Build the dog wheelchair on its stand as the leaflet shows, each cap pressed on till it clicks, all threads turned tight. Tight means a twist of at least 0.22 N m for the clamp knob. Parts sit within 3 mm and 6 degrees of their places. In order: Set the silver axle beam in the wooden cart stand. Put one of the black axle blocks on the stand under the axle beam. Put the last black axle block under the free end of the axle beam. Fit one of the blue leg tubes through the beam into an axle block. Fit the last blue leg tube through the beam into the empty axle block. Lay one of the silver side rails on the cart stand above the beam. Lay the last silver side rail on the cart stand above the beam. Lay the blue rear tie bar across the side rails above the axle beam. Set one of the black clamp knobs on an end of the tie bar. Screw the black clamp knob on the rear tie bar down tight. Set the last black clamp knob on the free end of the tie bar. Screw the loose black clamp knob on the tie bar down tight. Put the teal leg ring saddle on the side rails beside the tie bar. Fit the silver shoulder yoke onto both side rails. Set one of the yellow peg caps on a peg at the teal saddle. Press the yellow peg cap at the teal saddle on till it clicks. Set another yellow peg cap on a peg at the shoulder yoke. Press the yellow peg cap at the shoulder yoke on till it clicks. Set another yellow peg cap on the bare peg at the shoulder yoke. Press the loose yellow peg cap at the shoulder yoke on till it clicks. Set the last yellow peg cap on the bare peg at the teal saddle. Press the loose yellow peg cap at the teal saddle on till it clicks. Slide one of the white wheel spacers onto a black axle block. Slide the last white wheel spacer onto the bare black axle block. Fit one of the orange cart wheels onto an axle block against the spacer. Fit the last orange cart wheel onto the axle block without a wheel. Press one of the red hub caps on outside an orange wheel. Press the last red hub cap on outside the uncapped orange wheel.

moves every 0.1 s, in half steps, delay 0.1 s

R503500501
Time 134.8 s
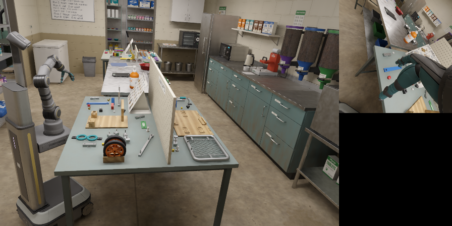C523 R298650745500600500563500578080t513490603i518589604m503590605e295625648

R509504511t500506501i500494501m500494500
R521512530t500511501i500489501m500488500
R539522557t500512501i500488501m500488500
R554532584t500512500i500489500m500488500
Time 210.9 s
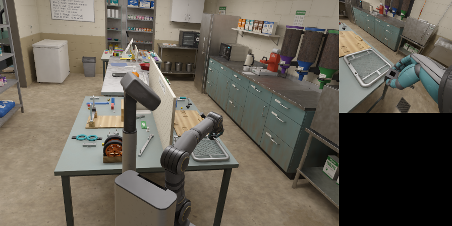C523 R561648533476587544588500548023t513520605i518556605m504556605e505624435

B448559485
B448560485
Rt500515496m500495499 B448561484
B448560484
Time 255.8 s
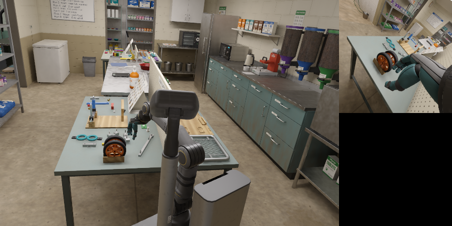C523 R467650524485599491447500585037t513514605i518564605m503564606e538624446

B463446533
B462444535
B461442536
B460440537
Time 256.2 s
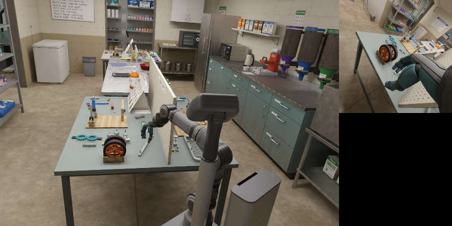C523 R487650518486599490439500579037t513514605i518564605m503564606e565624447

B458438538
B458437538
B457436539
B457436539
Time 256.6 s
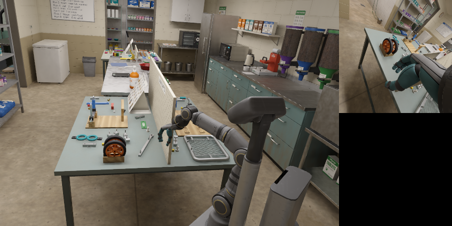C523 R510650514488599488431500572037t513514605i518564605m503564606e596624452

B456435540
B457435540
B457436539
B459436541
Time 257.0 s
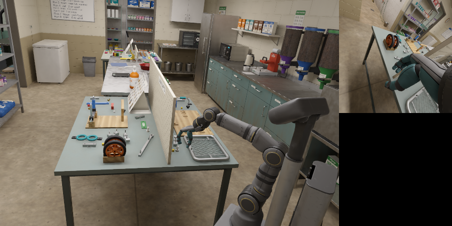C523 R533651511490599487423501564037t513514605i518564605m503564606e628624460

B460436540
B459437537
B459440535
B460444535
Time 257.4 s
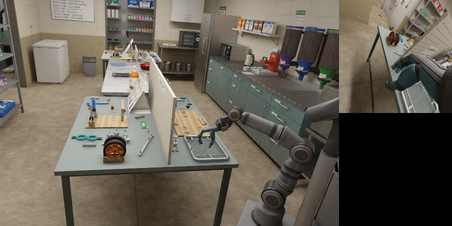C523 R560650514490598485416500555037t513514605i518564605m503564606e656624473

B462446534
B463448532
B465450530
B468453529
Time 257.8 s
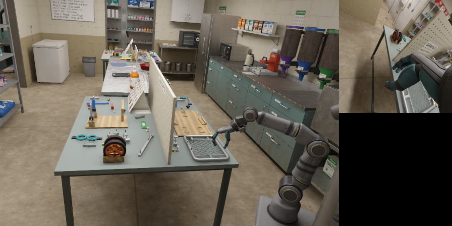C523 R577650515492599485412500547037t513514605i518564605m503564606e674624482

B470456528
B472459525
B474463523
B476466521
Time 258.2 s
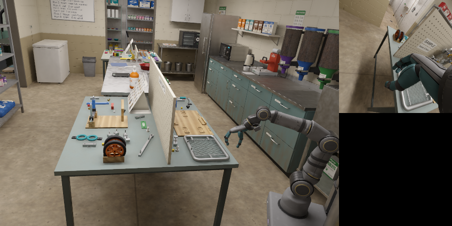C523 R596650520493598484408500539037t513514605i518564605m503564606e696624496

B477469519
B482475516
B486480513
B489484510
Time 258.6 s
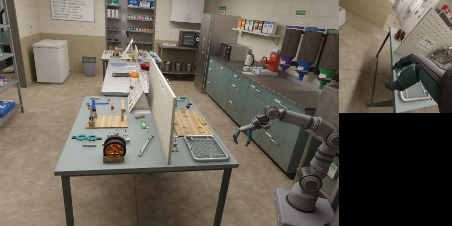C523 R606650523494598484406500534037t513514605i518564605m503564606e706623504

B491488507
B495492505
B498496503
hold
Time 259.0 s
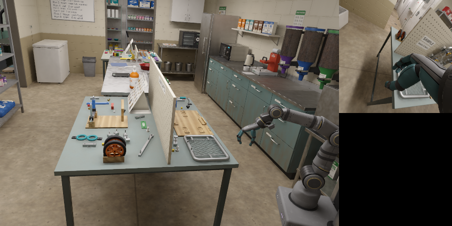C523 R610650525494598483405500532037t513514605i518564605m503564606e710623507

hold
hold
hold
B500499500
B501496501
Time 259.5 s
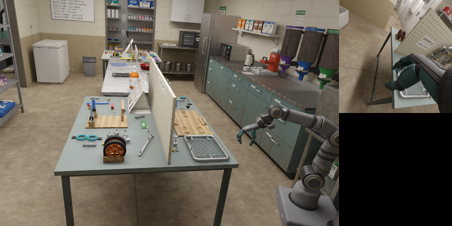C523 R610650525494598483405500532037t513514605i518564605m503564606e710623507

B502491503
B504486504
B506480506
B507474507
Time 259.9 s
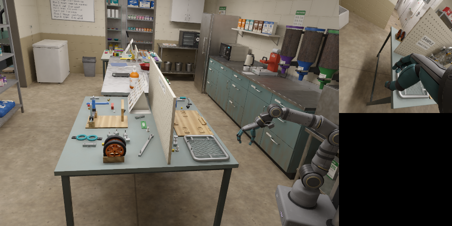C523 R610650528494598483405500532037t513514605i518564605m503564606e710623513

B508469509
B509465510
B511460511
B513455512
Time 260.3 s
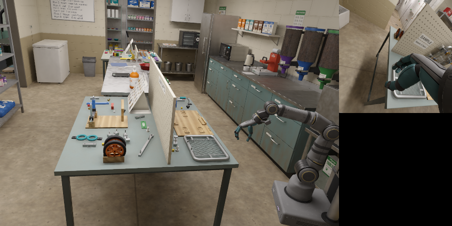C523 R610650539495598483404500529037t513514605i518564605m503564606e710623528

B514451514
B515447516
B516443516
B517440517
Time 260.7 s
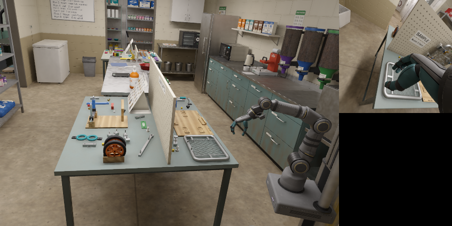C523 R608650556496598483403500525037t513514605i518564605m503564606e708623550

B518436518
B519434519
B519432520
B519430520
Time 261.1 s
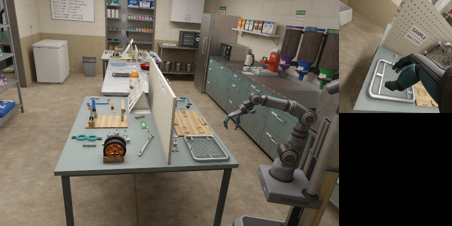C523 R603651574497599483402501520037t513514605i518564605m503564606e707624571

B520428521
B521427521
B521426521
B521426521
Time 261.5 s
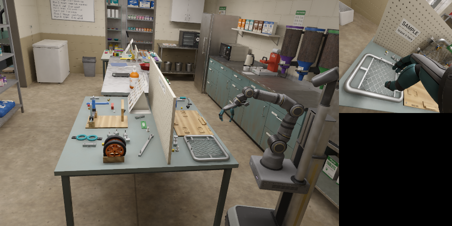C523 R599650603498599483401500514037t513514605i518564605m503564606e702624609

B521426521
B521426521
B521426521
B521427521
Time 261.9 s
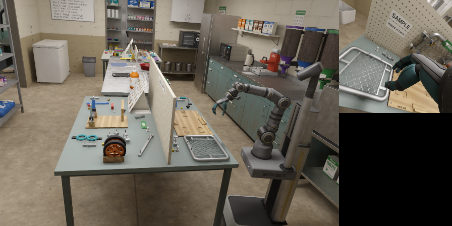C523 R594650625499599483400500508037t513514605i518564605m503564606e697624632

B520429520
B519432519
B519434519
B518437518
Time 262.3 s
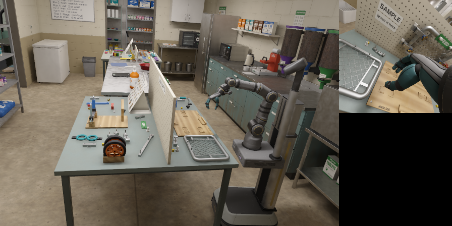C523 R585650651500598483400500502037t513514605i518564605m503564606e686624669

B517440517
B516443516
B515446516
B514450515
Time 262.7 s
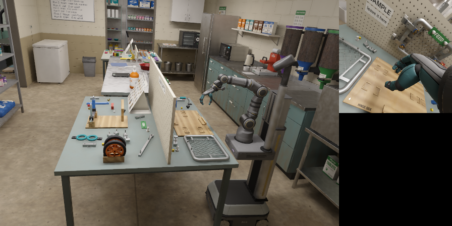C523 R578650670501598483400500497037t513514605i518564605m503564606e678624692

B512455513
B511460511
R499500498 B510464510
B509469509
